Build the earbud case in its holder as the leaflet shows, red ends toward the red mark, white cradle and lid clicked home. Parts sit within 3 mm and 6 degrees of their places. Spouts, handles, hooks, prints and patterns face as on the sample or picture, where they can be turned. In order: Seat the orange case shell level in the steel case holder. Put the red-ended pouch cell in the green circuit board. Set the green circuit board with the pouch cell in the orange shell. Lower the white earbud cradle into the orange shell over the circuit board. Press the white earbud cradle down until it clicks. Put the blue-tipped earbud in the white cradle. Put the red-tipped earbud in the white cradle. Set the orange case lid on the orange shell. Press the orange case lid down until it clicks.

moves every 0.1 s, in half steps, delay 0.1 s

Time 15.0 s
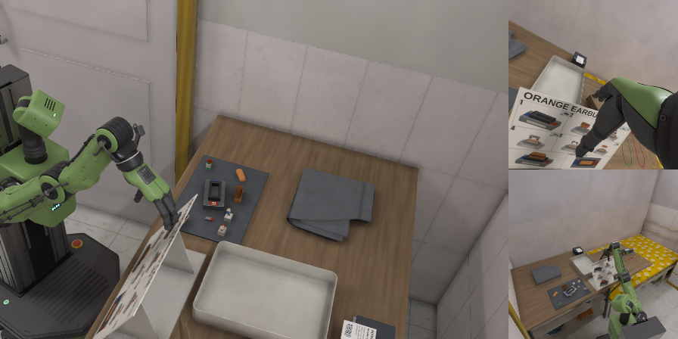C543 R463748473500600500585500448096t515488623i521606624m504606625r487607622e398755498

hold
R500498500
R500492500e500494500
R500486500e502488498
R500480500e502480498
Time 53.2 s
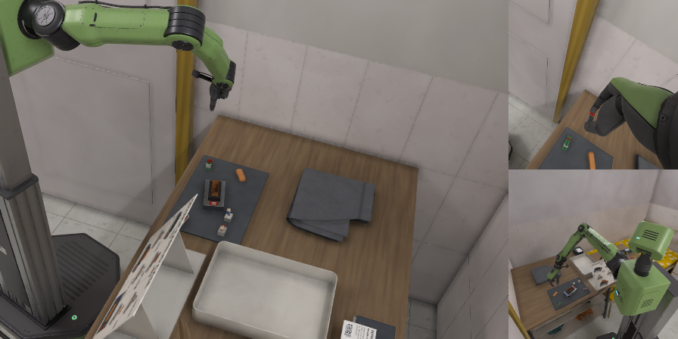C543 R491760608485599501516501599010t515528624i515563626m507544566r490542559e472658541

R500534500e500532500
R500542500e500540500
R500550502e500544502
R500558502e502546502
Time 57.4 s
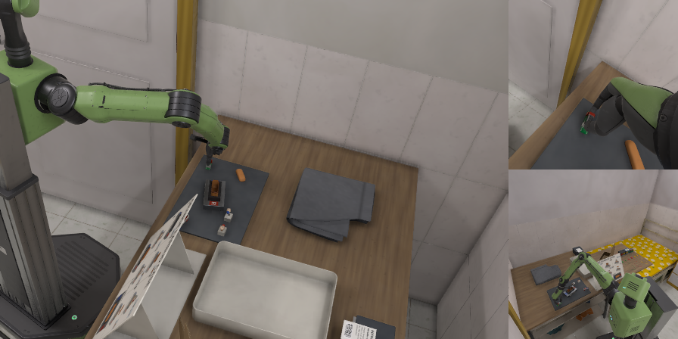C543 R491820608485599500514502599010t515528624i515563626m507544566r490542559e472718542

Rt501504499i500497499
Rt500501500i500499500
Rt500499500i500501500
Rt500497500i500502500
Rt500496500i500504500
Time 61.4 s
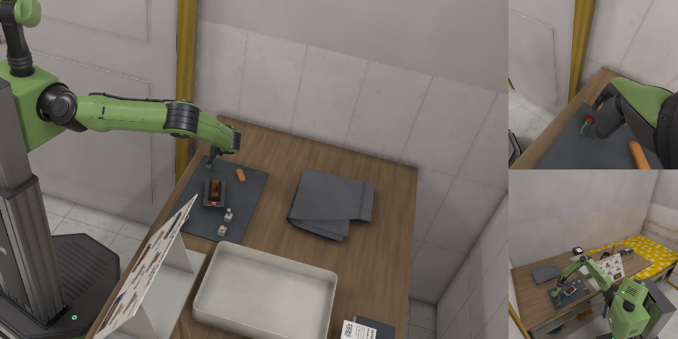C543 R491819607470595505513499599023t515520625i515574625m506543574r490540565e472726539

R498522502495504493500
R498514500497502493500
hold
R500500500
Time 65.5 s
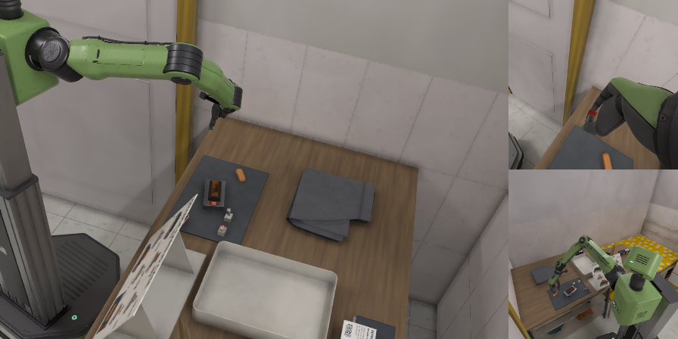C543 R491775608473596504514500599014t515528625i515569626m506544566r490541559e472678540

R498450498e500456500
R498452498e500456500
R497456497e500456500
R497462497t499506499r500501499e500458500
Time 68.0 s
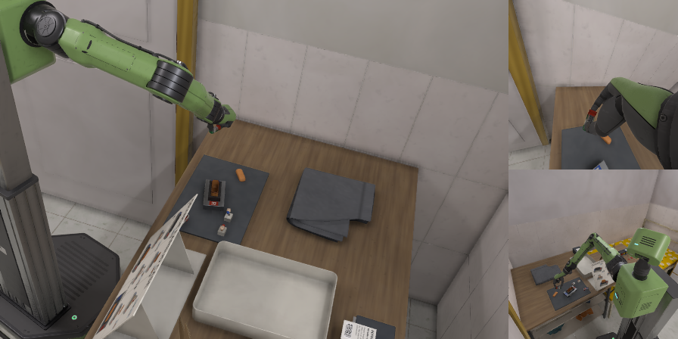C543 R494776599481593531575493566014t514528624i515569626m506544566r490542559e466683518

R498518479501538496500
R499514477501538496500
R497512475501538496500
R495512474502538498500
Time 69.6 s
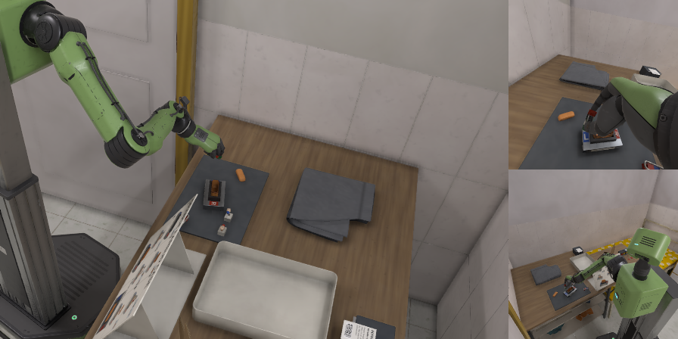C543 R494789580523591534589495454014t515527625i515569626m506544566r490542559e438730507

R503518486501538506500
R503518486501538506500
R503518486501540506500
R505516487498540508500
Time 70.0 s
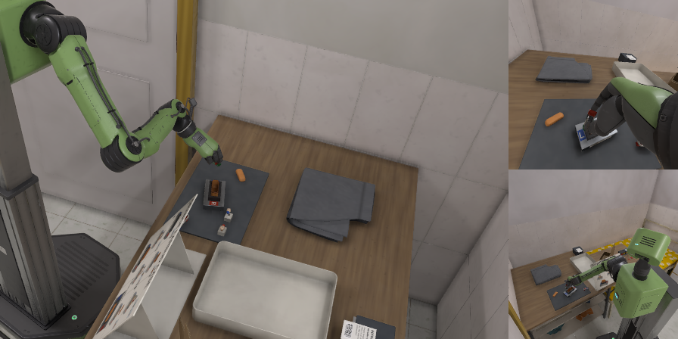C543 R495793577527592528572500431014t514527625i515569626m506544566r490542559e435739514

R504516489498538508500
R503518488499538506500
R503518486497538505500
R503516486496538507500
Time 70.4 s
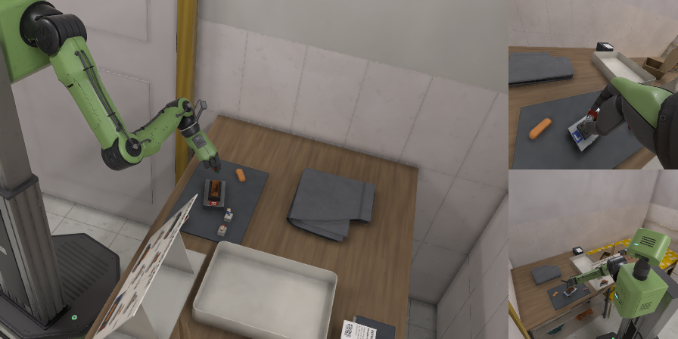C543 R496797574529594519549502413014t514527625i515569626m506544566r490542559e434745524

R505516487497538505500
R505516487495538505500
R505516487495536505500
R503518488495532505500
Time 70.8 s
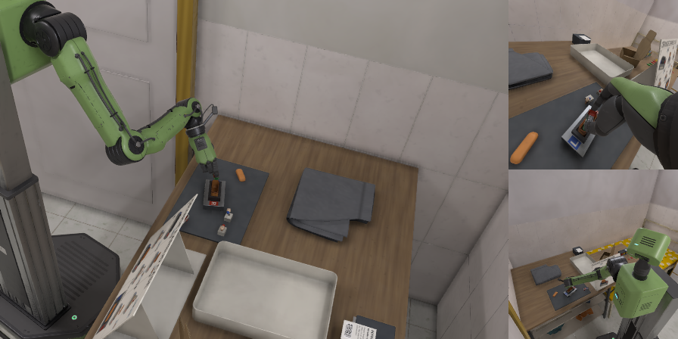C543 R497801571529595508522501403014t514527625i515569626m506544566r490542559e435749533

R503518488495528503500
R502522490498524502500t501506499
R503526495500518502500
R501518496500510502500
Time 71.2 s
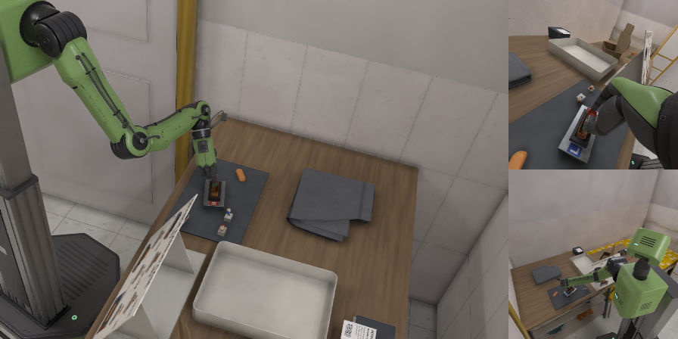C543 R497805568527596500503499400014t515527625i515569626m506544566r490542559e436750540

hold
hold
hold
hold
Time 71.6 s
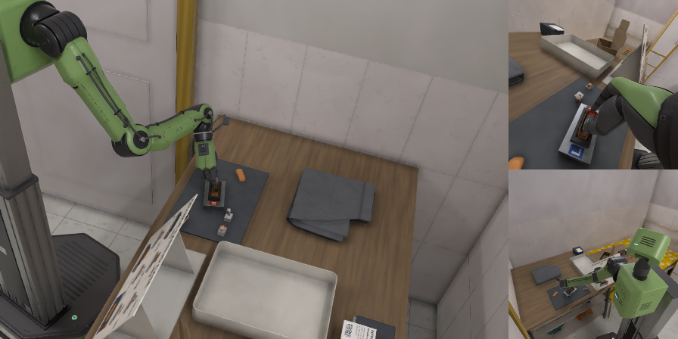C543 R497807568527596499500499400014t515527625i515569626m506544566r490542559e436750540

R502502500
R502502500500500498500
R502502500
hold
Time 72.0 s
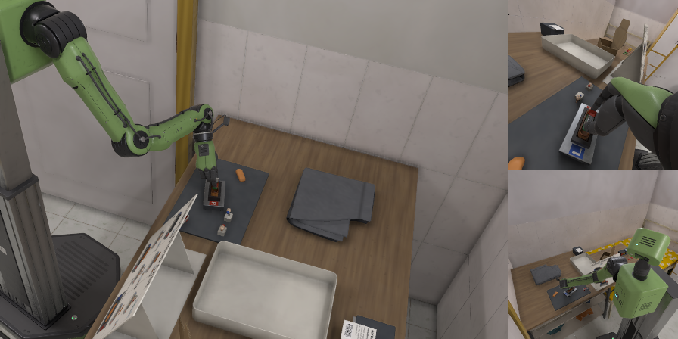C543 R498807568527596500500500400014t515527625i515569626m506544566r490542559e436750540

hold
R500500500500500500500
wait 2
R500504500
R498514500e498514500
R498524502e498526498
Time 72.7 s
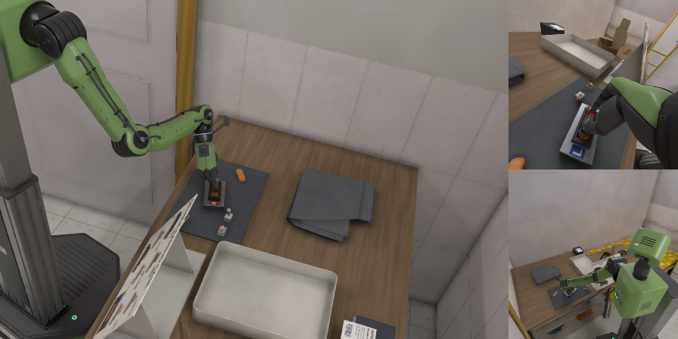C543 R498809567527596500500500400014t515527625i515569626m506544566r490542559e436751540

R500522502e500526498
hold
hold
hold
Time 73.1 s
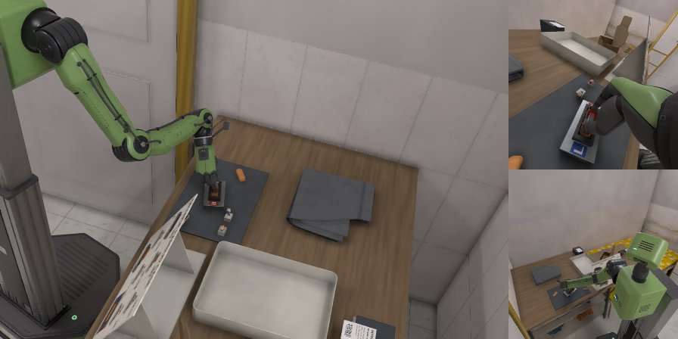C543 R498812568528596500500500400014t515527625i515569626m506544566r490542559e436755540

hold
R500502500t501506499
Rt501503499i501497499
Rt500499500i500501500
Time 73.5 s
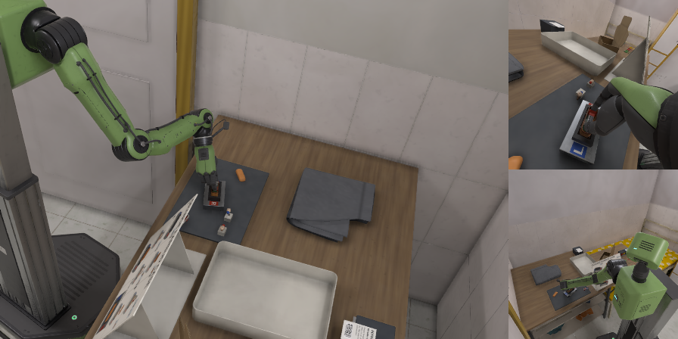C543 R498812568527596500500500400014t515527625i515569626m506544566r490542559e436755540

Rt500498500i500502500
Rt500497500i500503500
Rt500496500i500504500
Rt500496500i500501500m500500502r500499502
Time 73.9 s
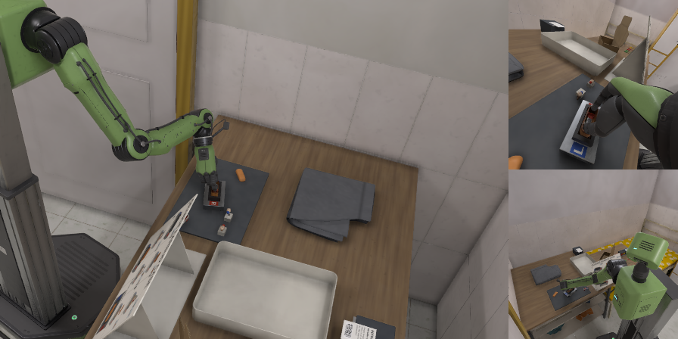C543 R498812568527596500500500400019t515524625i515572626m506544566r490542559e436755540

Rm500499504r500499504
Rr500499503
Rm500500502
hold
Rt500498500
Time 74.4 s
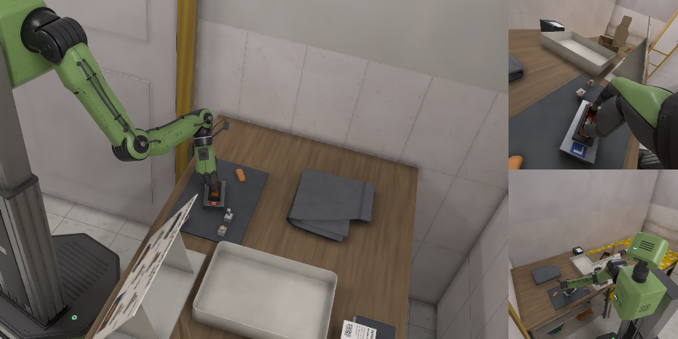C543 R498812568527596500500500400021t515522625i515572626m506544570r490541562e436755540

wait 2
R500496500
R500490500e498490498
R498488500e498486500
R498492500t501500500m500500502r500500502
Rt500501500r500499503
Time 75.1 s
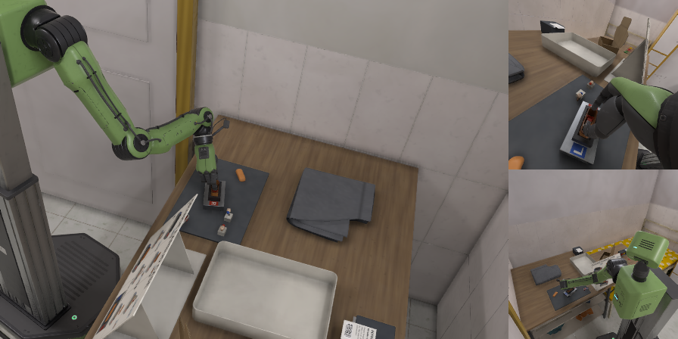C543 R498810568527596500500500400022t515521625i515572626m506544570r490541562e436753540

Rt500501500m500500502
Rm500500502r500500502
Ri500499500m500500502
R498498500
R488490497499504496500
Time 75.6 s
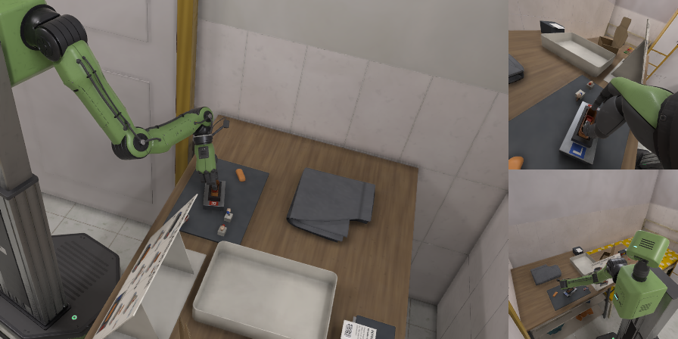C543 R498810568527596500500500400021t515522625i515572626m506543573r490541566e436753540

R475484491499508494500t500496500i500504500
R452498484500514492500t500488500i500512500
R432516475502518492500t500484500i500516500
R426526472502520492500
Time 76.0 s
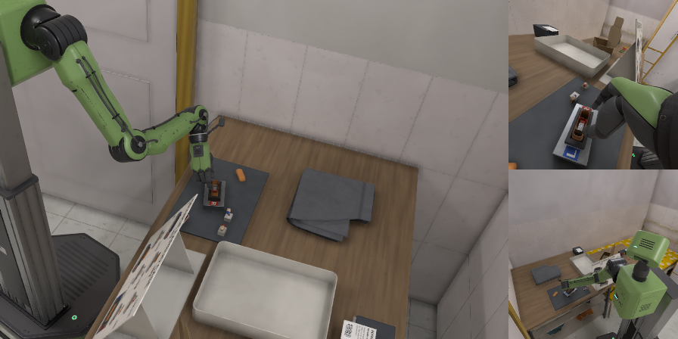C543 R491809565532595497492500400032t515514625i515580626m506544574r490541566e431754535

R432526473504518493500
R441524479503518495500
R454518484501516496500
R475510493
